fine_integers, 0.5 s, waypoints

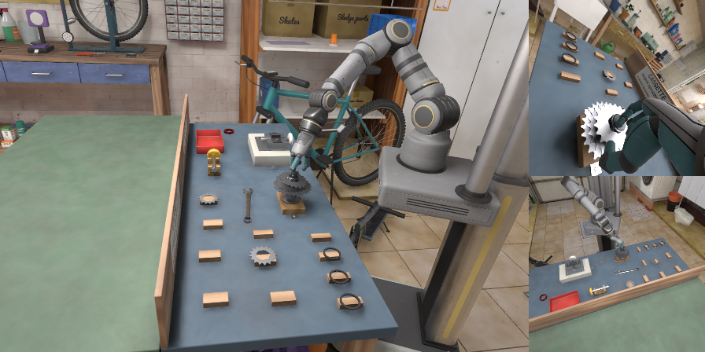R 406 220 897, -1 1 -100, 40 92 0, 15, tips 14 19 91, 15 56 91, 5 37 53. Base. Camera 278 1112 1377, 22 -85 -48, -96 -28 6
40627,22017,89696,-6365,-30608,-76,1496,1401,1928,9091,1509,5637,9142,548,3731,5332,0,0,0

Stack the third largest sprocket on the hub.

40603,21982,89693,-6367,-30608,-62,3343,1196,994,9093,1099,7800,9003,549,3622,6163,-6,10,1
